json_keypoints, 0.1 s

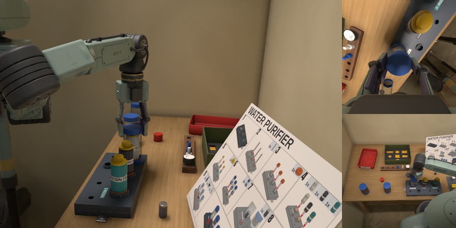R 515 -38 135, 0 0 -100, -98 -22 0, 56. Base. Camera 437 -935 459, 20 94 -29, 98 -20 4
{"arm": {"points": [514.6, -38.4, 255.5, 551.9, -29.5, 135.6, 477.8, -46.3, 135.4]}, "base": [0.0, 0.0, 0.000]}

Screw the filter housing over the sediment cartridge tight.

{"arm": {"points": [515.0, -39.9, 254.5, 548.1, -33.2, 134.6, 482.7, -45.8, 134.4]}}
